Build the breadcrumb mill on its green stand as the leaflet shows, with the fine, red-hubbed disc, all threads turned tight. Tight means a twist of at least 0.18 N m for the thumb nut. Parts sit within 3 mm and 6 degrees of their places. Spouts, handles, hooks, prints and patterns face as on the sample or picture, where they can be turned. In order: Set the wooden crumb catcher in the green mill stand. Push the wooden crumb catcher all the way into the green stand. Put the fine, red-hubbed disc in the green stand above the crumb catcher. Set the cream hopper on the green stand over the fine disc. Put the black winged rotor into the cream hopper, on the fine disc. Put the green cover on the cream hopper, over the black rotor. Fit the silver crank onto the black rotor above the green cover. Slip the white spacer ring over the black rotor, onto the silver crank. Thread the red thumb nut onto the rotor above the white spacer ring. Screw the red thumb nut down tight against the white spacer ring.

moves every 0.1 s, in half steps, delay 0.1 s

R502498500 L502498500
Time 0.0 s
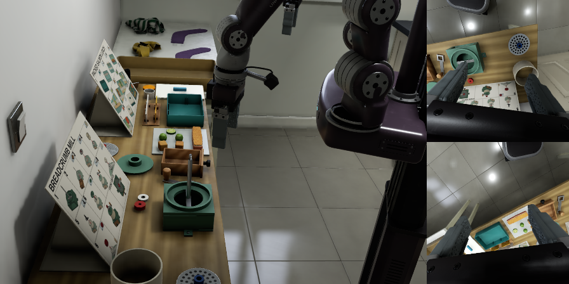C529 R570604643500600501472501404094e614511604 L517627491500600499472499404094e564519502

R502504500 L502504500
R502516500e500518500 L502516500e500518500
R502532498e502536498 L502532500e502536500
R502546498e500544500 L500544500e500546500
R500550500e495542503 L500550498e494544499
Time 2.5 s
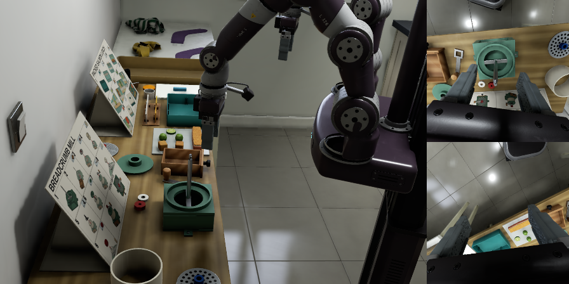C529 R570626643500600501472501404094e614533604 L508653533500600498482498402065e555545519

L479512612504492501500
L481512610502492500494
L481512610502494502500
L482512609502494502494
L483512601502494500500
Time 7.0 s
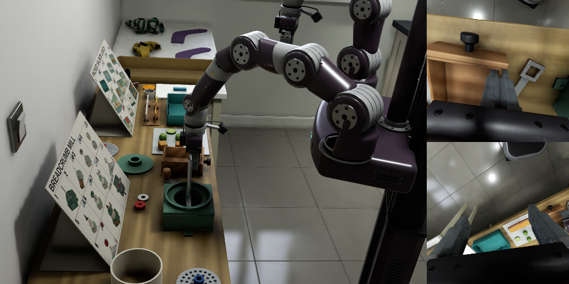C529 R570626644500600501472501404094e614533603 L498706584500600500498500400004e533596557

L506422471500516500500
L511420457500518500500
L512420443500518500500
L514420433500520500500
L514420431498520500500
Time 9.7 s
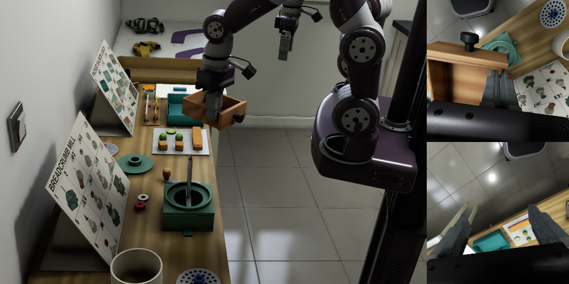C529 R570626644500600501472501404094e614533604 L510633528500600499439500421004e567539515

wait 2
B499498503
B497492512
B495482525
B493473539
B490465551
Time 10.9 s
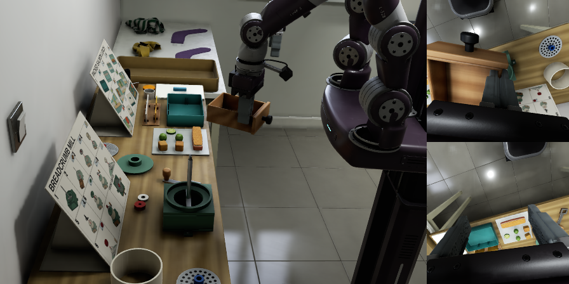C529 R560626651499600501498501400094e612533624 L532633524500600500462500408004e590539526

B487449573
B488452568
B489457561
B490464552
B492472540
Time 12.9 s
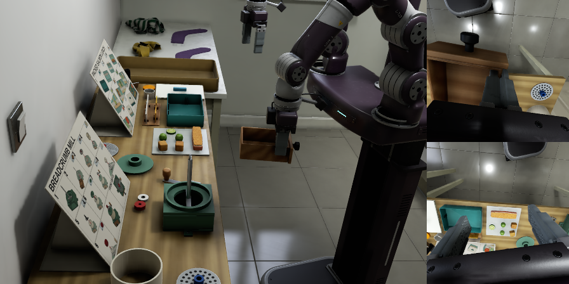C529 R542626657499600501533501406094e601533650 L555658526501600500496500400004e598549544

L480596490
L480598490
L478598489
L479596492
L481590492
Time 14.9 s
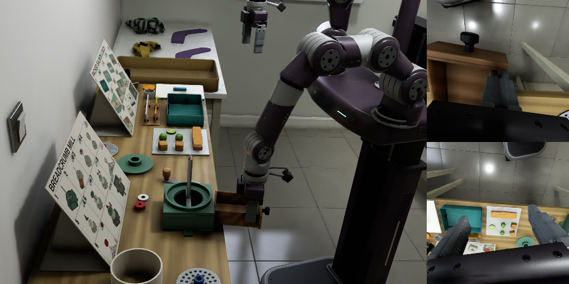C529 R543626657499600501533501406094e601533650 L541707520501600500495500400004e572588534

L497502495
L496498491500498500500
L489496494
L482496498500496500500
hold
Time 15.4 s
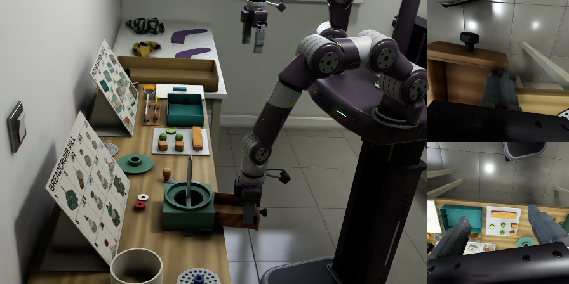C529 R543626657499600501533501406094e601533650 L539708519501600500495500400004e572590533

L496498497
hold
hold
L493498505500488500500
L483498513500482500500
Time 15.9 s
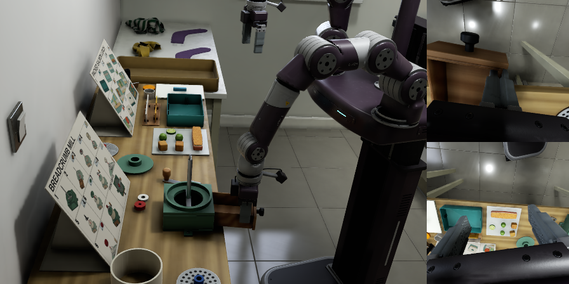C529 R543626657499600500533501406094e601533650 L537708520501600500496500400004e571591534

L477498514500484502500
L474498509500488502500
L460498504
L447496497
L447498497502500500500
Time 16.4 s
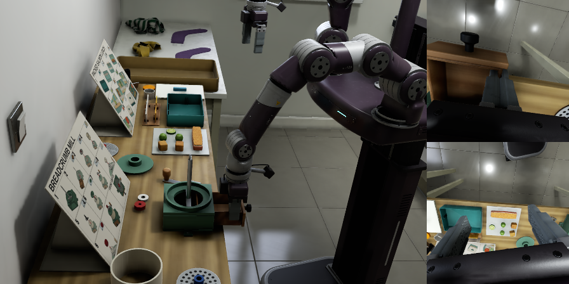C529 R543626657499600501533501406094e601533650 L529708522501600499508499400004e569594536

L458498497
L476496499
hold
hold
hold
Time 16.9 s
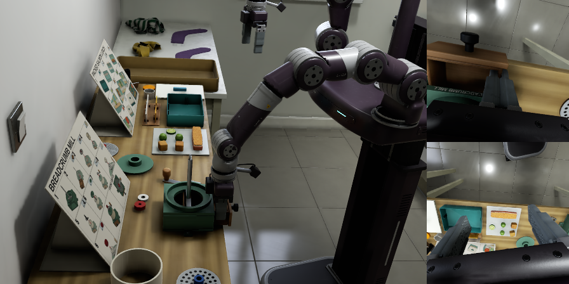C529 R542626657499600501533501406094e602533650 L521708521501600500508500400004e566600537

L502498500500500500520
hold
L502500500
hold
L502496500
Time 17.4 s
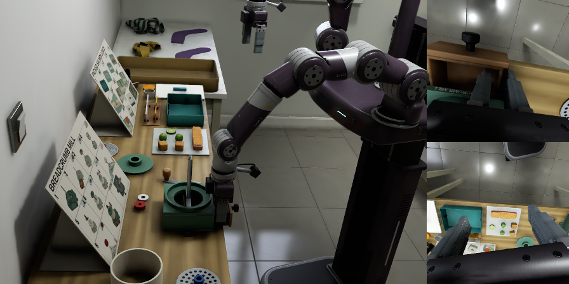C529 R542626657499600501533501406094e602533650 L521708521501600500508500400024e566600537

L502478500
L504462501
L507460504
L513468507500500500505
L523480515
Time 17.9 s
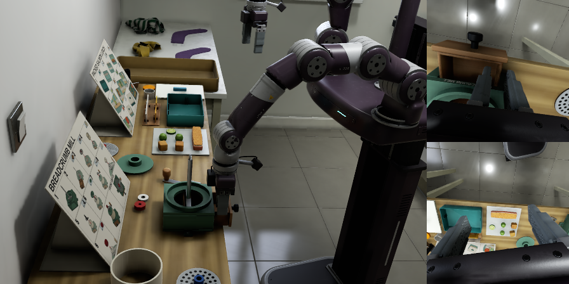C529 R543626657499600501533501406094e602533650 L521701522500600500508500400024e567594537

L532490521500500500512
L545496530
L552498535500500500504
L546502532
L534508525
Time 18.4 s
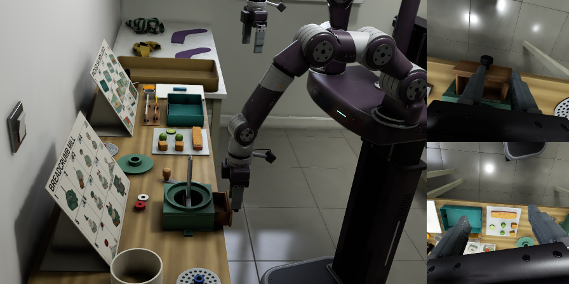C529 R543626657499600501533501406094e601533650 L532699529500600500508500400040e570585541

L520520521
L509526518
L499526514
L490520508
L477512503
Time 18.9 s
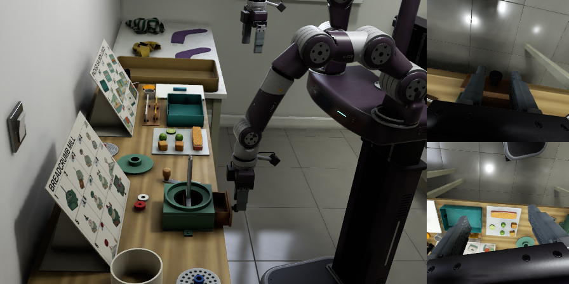C529 R542626657499600501533501406094e601533650 L534705534501600500508500400040e570587543

L465504499
L452498496
L450498496
L458498497
L472498498
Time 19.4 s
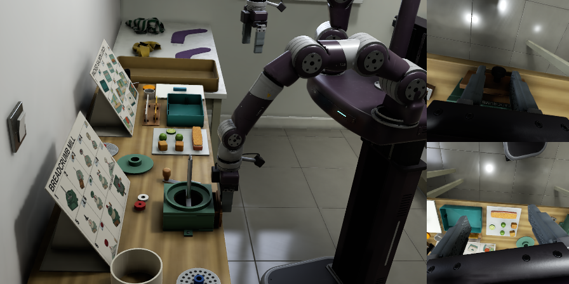C529 R542626657499600501533501406094e601533650 L523706533501600500508500400040e566594544

L486498499
hold
hold
hold
L509484496
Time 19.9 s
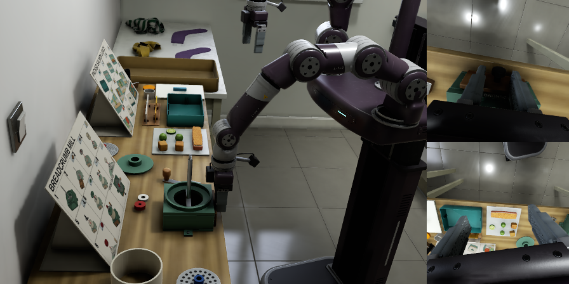C529 R543626657499600501533501406094e602533650 L520707533501600500508500400040e565597544

R498500498500500500497 L520468490
R482506486497496505500 L535464481
R461514471494494511494 L543464470
R436524456491490514500 L554462456
R417530446488488518495 L563456444
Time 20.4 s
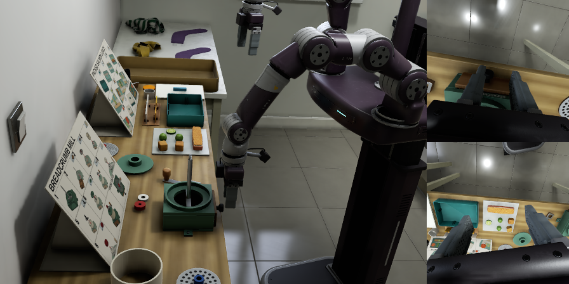C529 R536628653495600497536500407085e598533650 L528699528500600500508500400040e569588541

R408532440487486522500 L570452439
R407532438487486524494 L572450437
R409532438487486524500 L574450438
R408532440487486522494 L574450438
R408532440485486521500 L574450438498500498500
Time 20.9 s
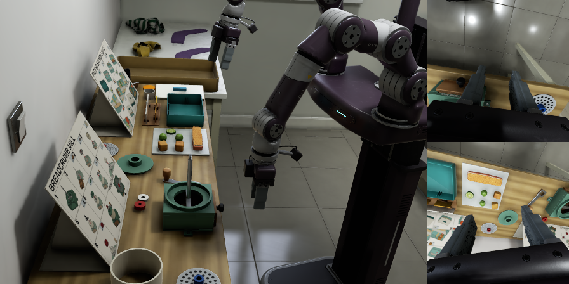C529 R511637637479597485548497412068e580538648 L546686512499600500508500400040e581573532

R407532438485486523495 L572450437
R407532438487486524500 L572450439
R406532440487486524494 L572450439
R408530440485486523500 L572450437
R408530440485488523495 L572450437
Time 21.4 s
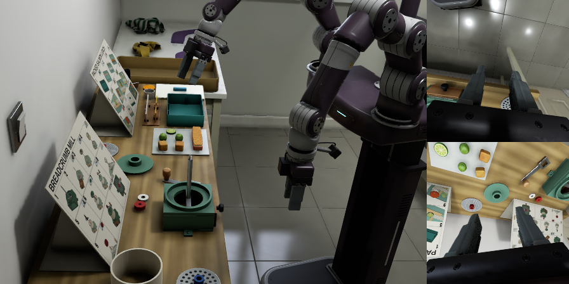C529 R486647620464589470560497420057e561549644 L565673495500600499508499400040e596561525

R410528441487488522500 L574450440
R418526444487488522497 L572450439
R436520456488490518500 L569452441
R455512470491492512500 L564456446
R477504485 L552464458
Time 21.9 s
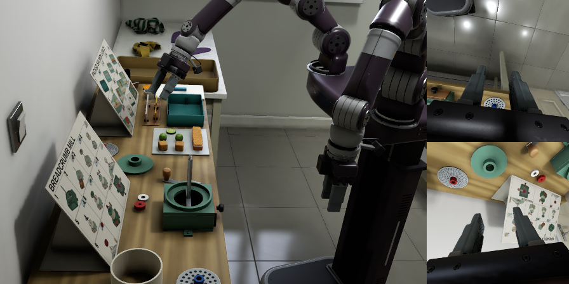C529 R465654606455578457568499427049e546565640 L583660479500600499508499400040e610554520

L535474470
R500496502499500504500 L519486486
hold
hold
hold
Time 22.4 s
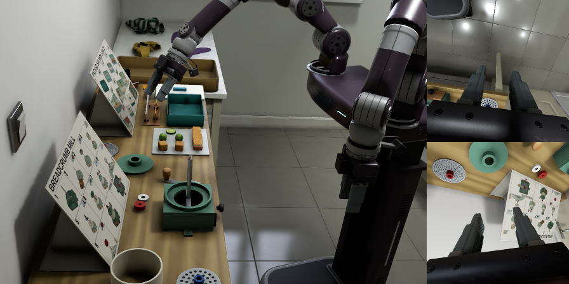C529 R463654605453576455569501428049e544568639 L589656473501600499508499400040e615552519

hold
hold
R504496503
hold
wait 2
B503501498
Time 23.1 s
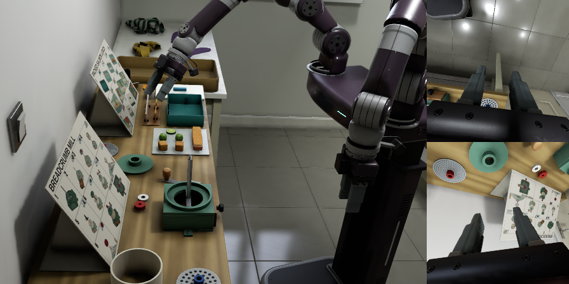C529 R463654605453576455569501428049e544568640 L589656473501600499508499400040e615552519

B512505491
B525510481
B537514471
B547517464
B553519459
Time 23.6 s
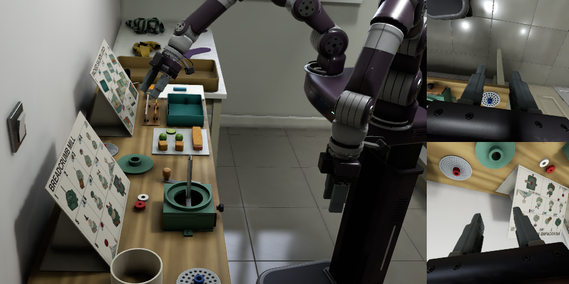C529 R456653609450576458565501424049e538568638 L576655470500600499503499400040e602552514

B556519457
L502496502 B555519457
B550518460
B543515466
B533512474
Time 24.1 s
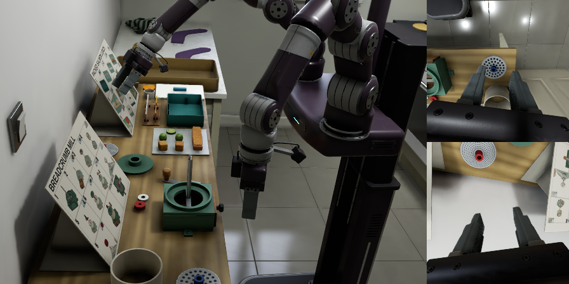C529 R432654618445576466553500415049e519568635 L528656463501600499487499401040e564552502

B521508484
hold
hold
hold
hold
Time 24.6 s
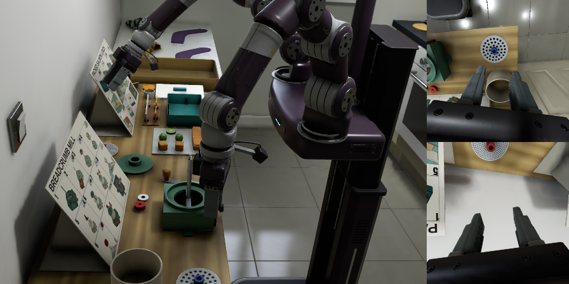C529 R425654622443576469548501412049e513567635 L513656462501600499482499402040e551551500

hold
hold
hold
hold
hold
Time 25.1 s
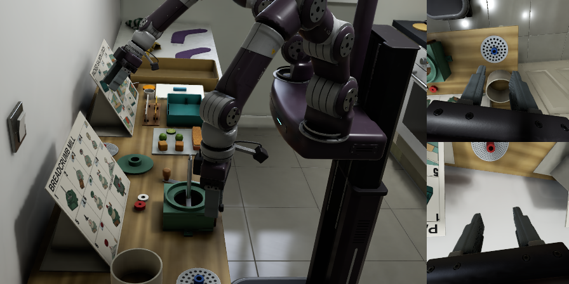C529 R425654622443576469548500413049e513568635 L513656462501600499482499402040e550552500

hold
R502526500
R500554500
R500580500
R504598501
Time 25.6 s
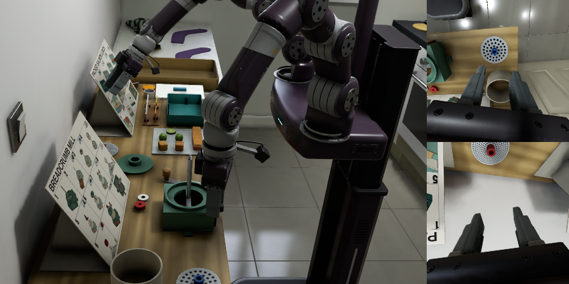C529 R425660622443576469548500413049e511572635 L514656462501600499482499402040e550552500

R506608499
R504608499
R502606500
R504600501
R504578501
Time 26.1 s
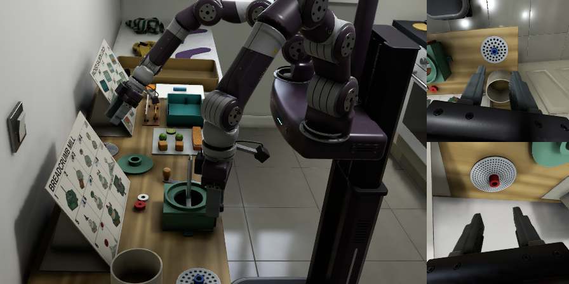C529 R425688622443576469549500413049e504593635 L514656462501600499482499402040e550552500

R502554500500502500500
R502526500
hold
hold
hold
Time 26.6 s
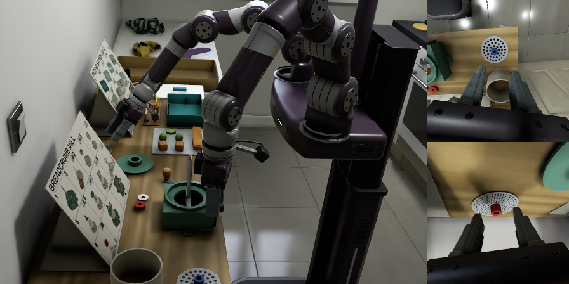C529 R425701622443576469548500412049e503604635 L513656462501600499482499402040e550552500

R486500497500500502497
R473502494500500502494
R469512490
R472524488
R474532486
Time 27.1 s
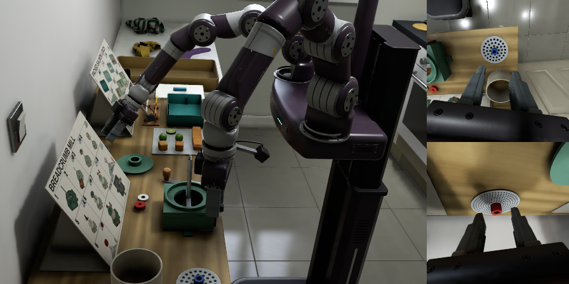C529 R420702620443576469548500412043e501608634 L513656462501600499482499402040e550552500

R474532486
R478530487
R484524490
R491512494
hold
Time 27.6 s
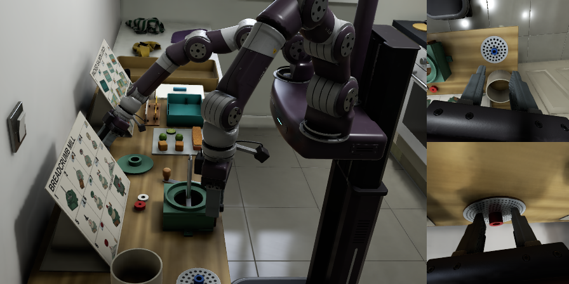C529 R414710617443576469548500412043e499621632 L513656462501600499482499402040e550552500

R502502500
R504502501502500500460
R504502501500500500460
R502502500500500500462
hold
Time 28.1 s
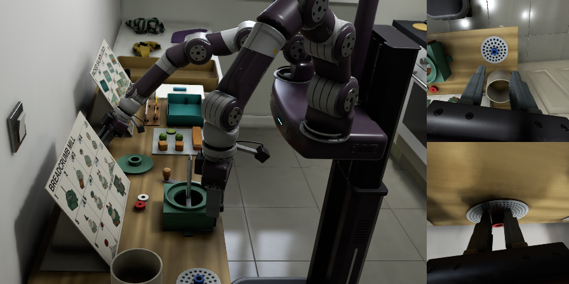C529 R413711616443576469548501412007e499622631 L514656462501600499482499402040e550552500

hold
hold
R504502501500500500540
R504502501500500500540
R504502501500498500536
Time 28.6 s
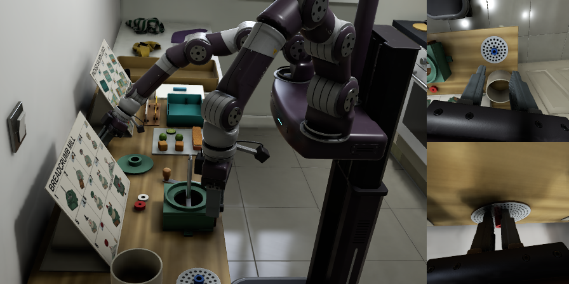C529 R413711616442576470548501412031e499622631 L513656462501600499482499402040e550552500

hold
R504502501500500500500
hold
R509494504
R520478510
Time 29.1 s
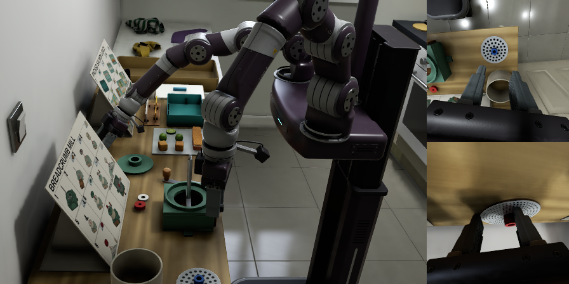C529 R413711616443576469548501412051e499622632 L514656462501600499482499402040e550552500

R529458516500500500503
R540446523e507422514 Le498502500
R540448523
R533460517
R520476510
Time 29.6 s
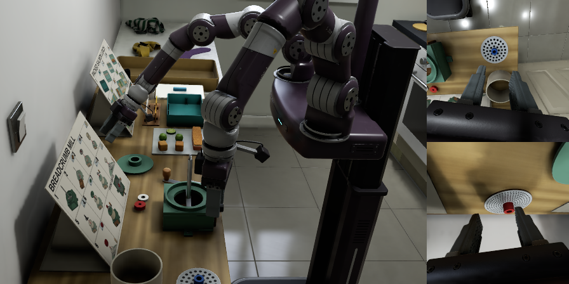C529 R421700621442576469548501412054e501607634 L514656462501600499482499402040e550552500

R509488504
hold
hold
hold
R505472495500500500497
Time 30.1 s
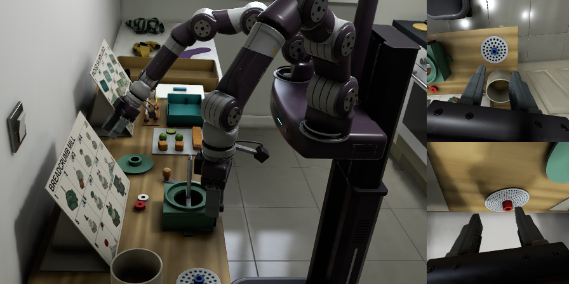C529 R422698621443576469548501412054e502603635 L513656462501600499482499402040e550552500

R507450487500500500495
R507444485
R507454487
R506472493
hold
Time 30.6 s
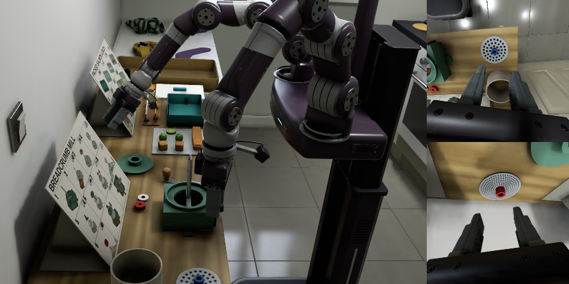C529 R423687618443576469548501412049e504594633 L514656462501600499482499402040e550552500

hold
hold
B501501500
B507505499
B517511498
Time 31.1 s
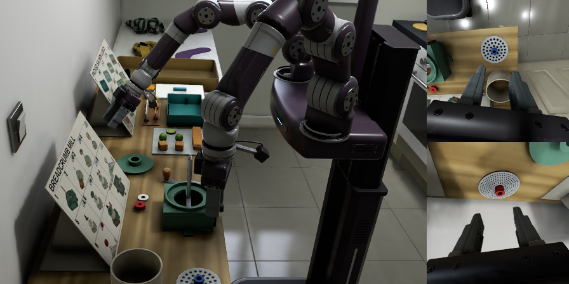C529 R423687618443576469548501412049e504593633 L513656462501600499482499402040e550552500

B522514498
B517511498
hold
hold
hold
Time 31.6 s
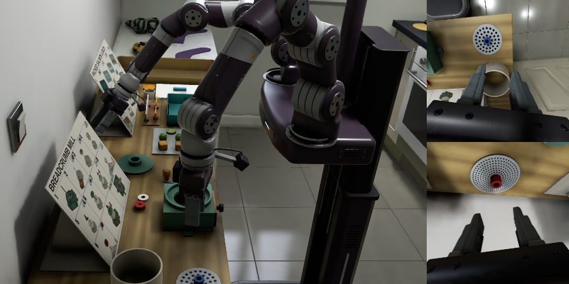C529 R415688613443577470548501412049e497593628 L504657456502600499481500402040e542552494

hold
hold
hold
hold
hold
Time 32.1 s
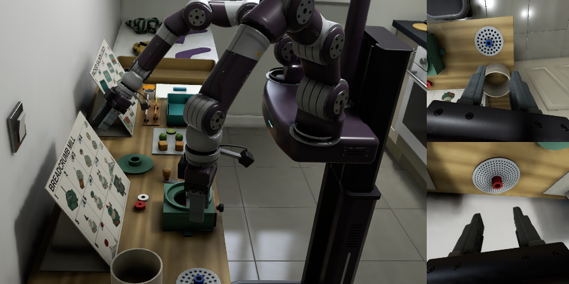C529 R416687614443576470548501412049e497593628 L505656457501600499481499402040e542552495

hold
hold
R502514500
R501532496
R503546496
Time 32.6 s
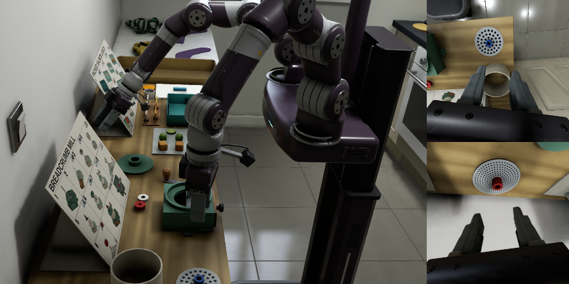C529 R417689614443576469548501412049e497594628 L506656457501600499481499402040e543552495

R505548497
R504540499
R504528499500498500500
R502512500
R502504500
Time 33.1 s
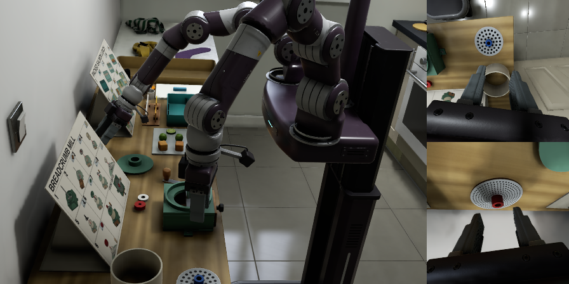C529 R417700613443576469548500413049e496603628 L506656457501600499481499402040e543552495

hold
hold
R493512494500502502494
R482526490
R476534487
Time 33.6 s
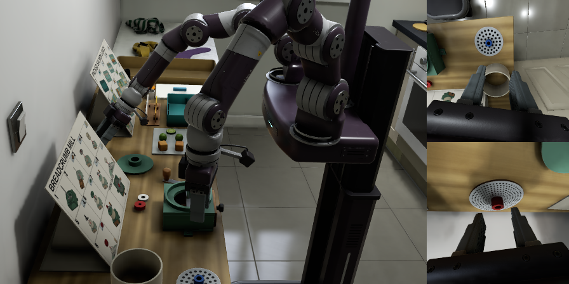C529 R416702612443576469548501412043e495606627 L506656457501600499481499402040e543552495

R475534485
R477532485
R482524490
R491512496
hold
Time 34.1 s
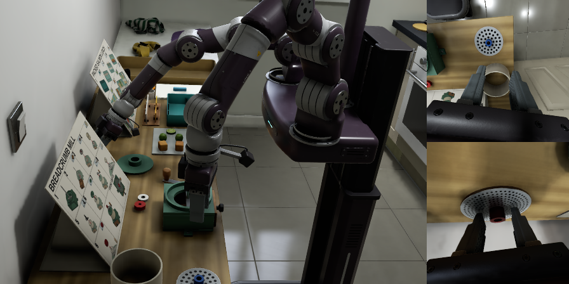C529 R409710609443576469548501412043e492618625 L505656457501600499481499402040e543552495

hold
R504498501500500500460
R504498501500500500460
R502500500500500500471
hold
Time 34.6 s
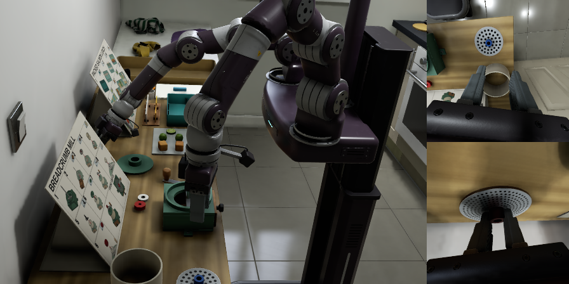C529 R409710608442576469548501412022e492619625 L506656457501600499481499402040e543552495

hold
hold
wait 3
R504474501500494500500
R504446499500486500500
R505416497500478500500
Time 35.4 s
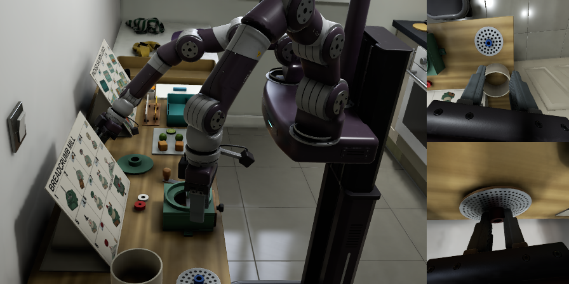C529 R409707608443576468550501414022e492617625 L505656457501600499481499402040e543552495

R507398497500474500500
R506390499498474500500
R507396497498474500500
R510412492500476500500
R517430487500478500500
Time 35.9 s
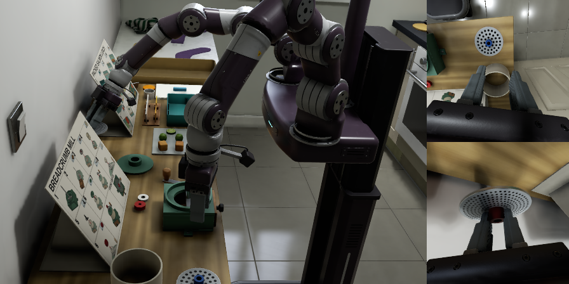C529 R410682607452576456568501427022e493598628 L506656457501600499481499402040e543552495

R527444479500480500500
R537456469500480500500
R552464454498478500500
R567470442498476500500
R577472434500472500500
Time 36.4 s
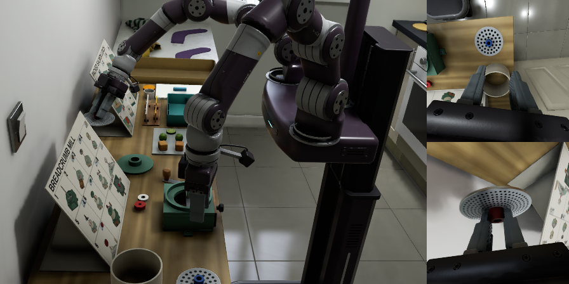C529 R420671599461576448581501441022e497585627 L506656457501600499481499402040e543552495

R584472430500470500500
R587470426498470498500
R587470426498470498500
R587472426500470500500
R587472426500470500500e526458464 Le498504500
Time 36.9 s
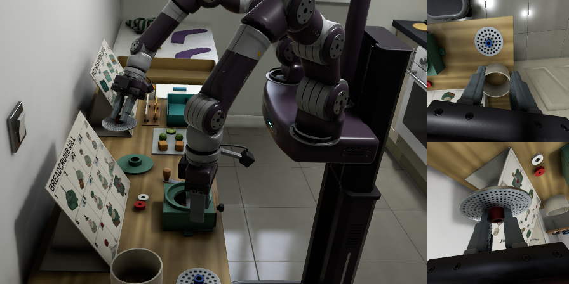C529 R442664579476576440593501464022e504573618 L506656457501600499481499402040e542552495

R586470428498470500500
R586470428498470500500
R588472428498470498500
R588472428498470498500
R586472430498470500500
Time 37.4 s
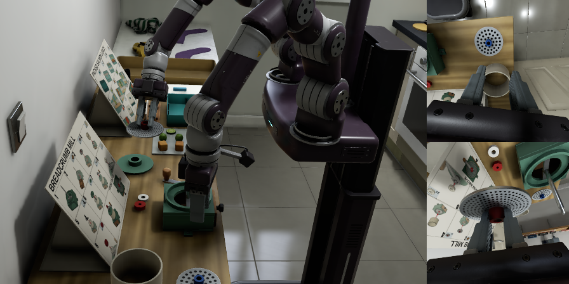C529 R464657559493576436599501490022e512563609 L506656457501600499481499402040e543552495

R586472430500470500500
R588472430500470500500
R588472430498472500500
R581472435498474500500
R573476442498474500500
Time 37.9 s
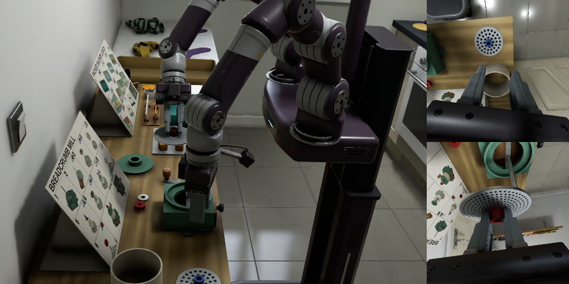C529 R487651540509576436599501515022e522556599 L506656457501600499481499402040e543552495

R556482456498480500500
R538492473498486500500
R521506486498488500500
R511522494500490500500
R506534501500494500500
